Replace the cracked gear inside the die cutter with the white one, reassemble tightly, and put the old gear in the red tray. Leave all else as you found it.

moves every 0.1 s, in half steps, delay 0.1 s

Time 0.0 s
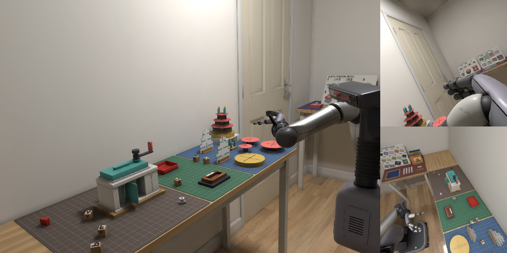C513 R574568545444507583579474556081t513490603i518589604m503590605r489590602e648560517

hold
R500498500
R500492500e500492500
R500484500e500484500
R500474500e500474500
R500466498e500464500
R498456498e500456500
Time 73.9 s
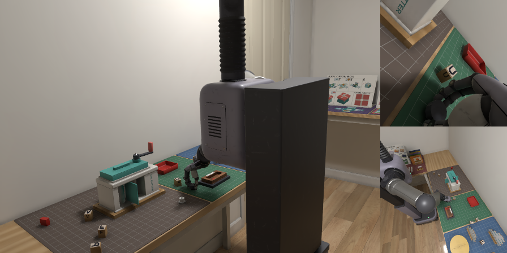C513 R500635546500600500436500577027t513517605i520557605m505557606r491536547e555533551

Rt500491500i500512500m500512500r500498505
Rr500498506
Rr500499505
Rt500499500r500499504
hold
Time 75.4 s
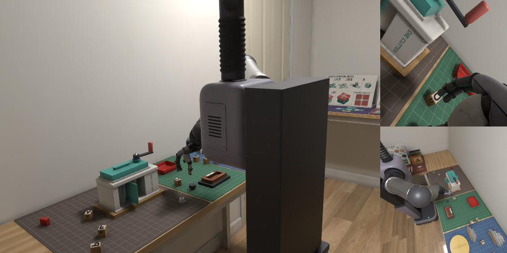C513 R491615542500600500431500572049t513508605i520570605m505570606r491533555e555517547

R421388456500478500500
R412396463500476500500
R400406474500476500500e450428446
R389420489500478500500e438446448
R375436501500480500500e427464455
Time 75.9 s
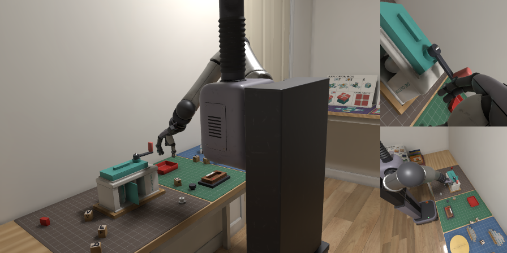C513 R475594534501600500420500561049t513508605i520570605m505570606r491533555e546499538

R372452511500480502500e418482460
R373468515500482502500e417500468
R396490514500484502500e428514481
R430516510
R463526504
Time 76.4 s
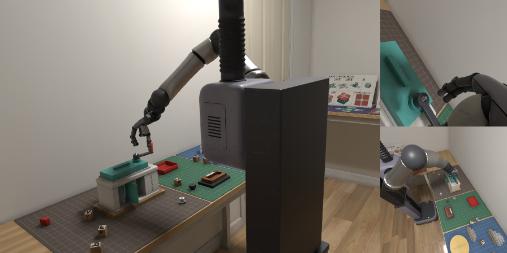C513 R452585536501600500413501550049t513508605i520570605m505570606r491533555e531495530

R486522502
hold
hold
R500500498
hold
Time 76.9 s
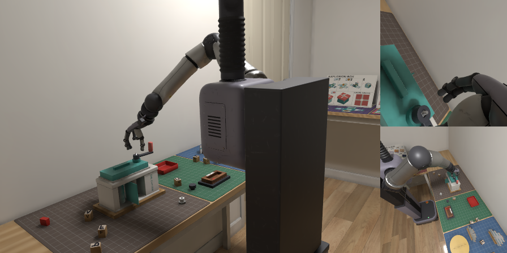C513 R447589537500600500412500548049t513508605i520570605m505570606r491533555e527498530

hold
R498512496t500503500i500495500m501494500
R498526496
R498538496t500504500i500495500
R498540496t500504500i500495500m500494500
R500534498t500504500i500495500m500494500
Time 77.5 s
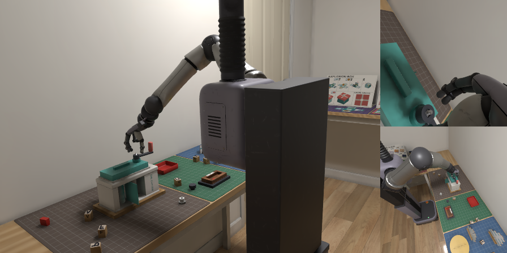C513 R447592537500600500412500548042t513511605i520565606m506565606r491533555e525500531

R500524498t500505500i500494500m500494500
Rt500505500i500494500m500494500
Rt500505500i500494500m500494500
Rt500506500i500494500m500494500
Rt500506500i500494500m500494500
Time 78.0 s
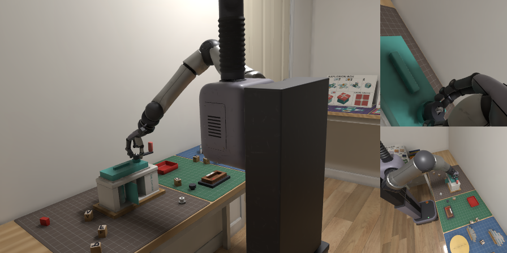C513 R447597537500600500412500548026t513517605i520557606m506556606r491533555e524503533

Rt500506500i500494500m500494500
Rt500503499i500498499m500498499
Rt500509497i499496498m499495497r500501499
R500500496t501516495i498493497m499493496r500500498
Rt501519494i498491497m499491496r500500497
